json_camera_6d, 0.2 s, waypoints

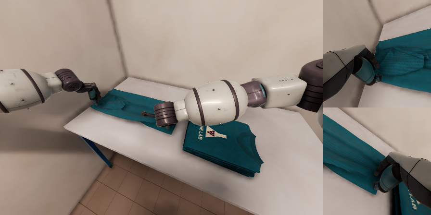R 46 98 645, 3 70 72, 38 -67 64, 22, tips 21 37 153, 30 79 154, 6 79 155. L -450 -46 753, 0 74 68, 21 66 -72, 23, tips 22 -36 153, 30 -79 154, 6 -79 154. Base. Head 9 43. Camera 562, 0 -73 -68
{"right": {"position": [0.046, 0.098, 0.645], "rotation": [-0.924, -0.254, 0.285, 0.381, -0.671, 0.636], "gripper": 0.022, "thumb": [0.021, 0.037, 0.153], "index": [0.030, 0.079, 0.154], "middle": [0.006, 0.079, 0.155]}, "left": {"position": [-0.450, -0.046, 0.753], "rotation": [0.979, -0.138, 0.153, 0.206, 0.662, -0.721], "gripper": 0.023, "thumb": [0.022, -0.036, 0.153], "index": [0.030, -0.079, 0.154], "middle": [0.006, -0.079, 0.154]}, "base": [0.000, 0.000, 0.000], "head": [0.149, 0.751]}

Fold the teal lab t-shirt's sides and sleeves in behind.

{"right": {"position": [0.046, 0.105, 0.651], "rotation": [-0.924, -0.254, 0.285, 0.381, -0.671, 0.637], "gripper": 0.022, "thumb": [0.021, 0.036, 0.153], "index": [0.030, 0.079, 0.154], "middle": [0.006, 0.079, 0.155]}, "left": {"position": [-0.463, -0.034, 0.784], "rotation": [0.979, -0.138, 0.149, 0.203, 0.659, -0.724], "gripper": 0.023, "thumb": [0.022, -0.036, 0.153], "index": [0.030, -0.079, 0.154], "middle": [0.006, -0.079, 0.154]}, "base": [0.001, 0.000, 0.000], "head": [0.148, 0.751]}
